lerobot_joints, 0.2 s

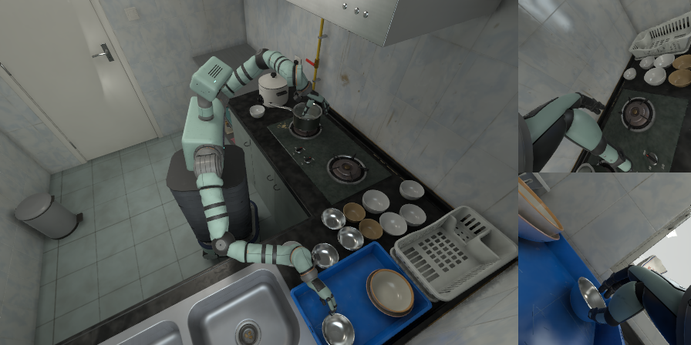R joints 11 59 5 79 11 -68 90, 476 -721 79, 20 -51 -83, 43 -72 55, 28, tips 13 18 105, 18 60 106, 3 59 105. L joints 128 38 -79 83 119 -104 106, 530 -25 403, 0 0 -100, -100 0 0, 81, tips 13 10 103, 18 -89 104, 3 -90 105. Torso joints 225. Base. Camera 270 -892 1061, 0 64 -77, 100 -5 -5
{"right_j1.pos": 10.8, "right_j2.pos": 59.4, "right_j3.pos": 5.3, "right_j4.pos": 79.4, "right_j5.pos": 11.0, "right_j6.pos": -67.7, "right_j7.pos": 89.6, "right_grip.pos": 35, "right_thumb_x.pos": 12.6, "right_thumb_y.pos": 18.4, "right_thumb_z.pos": 104.7, "right_index_x.pos": 18.1, "right_index_y.pos": 59.5, "right_index_z.pos": 105.6, "right_middle_x.pos": 3.2, "right_middle_y.pos": 59.4, "right_middle_z.pos": 104.9, "left_j1.pos": 128.0, "left_j2.pos": 38.1, "left_j3.pos": -79.2, "left_j4.pos": 82.6, "left_j5.pos": 119.0, "left_j6.pos": -103.8, "left_j7.pos": 105.5, "left_grip.pos": 100, "left_thumb_x.pos": 12.7, "left_thumb_y.pos": 10.3, "left_thumb_z.pos": 103.3, "left_index_x.pos": 17.8, "left_index_y.pos": -89.0, "left_index_z.pos": 104.3, "left_middle_x.pos": 3.5, "left_middle_y.pos": -89.5, "left_middle_z.pos": 105.2, "t1.pos": 224.9, "forward.pos": 0.0, "left.pos": 0.0, "turn_left.pos": 0.0}

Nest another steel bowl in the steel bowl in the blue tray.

{"right_j1.pos": 6.8, "right_j2.pos": 58.6, "right_j3.pos": 8.3, "right_j4.pos": 90.5, "right_j5.pos": 15.5, "right_j6.pos": -73.7, "right_j7.pos": 88.3, "right_grip.pos": 35, "right_thumb_x.pos": 12.6, "right_thumb_y.pos": 18.6, "right_thumb_z.pos": 104.7, "right_index_x.pos": 18.1, "right_index_y.pos": 59.7, "right_index_z.pos": 105.6, "right_middle_x.pos": 3.2, "right_middle_y.pos": 59.5, "right_middle_z.pos": 104.9, "left_j1.pos": 128.0, "left_j2.pos": 38.1, "left_j3.pos": -79.2, "left_j4.pos": 82.6, "left_j5.pos": 119.0, "left_j6.pos": -103.8, "left_j7.pos": 105.5, "left_grip.pos": 100, "left_thumb_x.pos": 12.7, "left_thumb_y.pos": 10.3, "left_thumb_z.pos": 103.3, "left_index_x.pos": 17.8, "left_index_y.pos": -89.0, "left_index_z.pos": 104.3, "left_middle_x.pos": 3.5, "left_middle_y.pos": -89.5, "left_middle_z.pos": 105.2, "t1.pos": 224.8, "forward.pos": 0.1, "left.pos": 0.1, "turn_left.pos": 0.0}
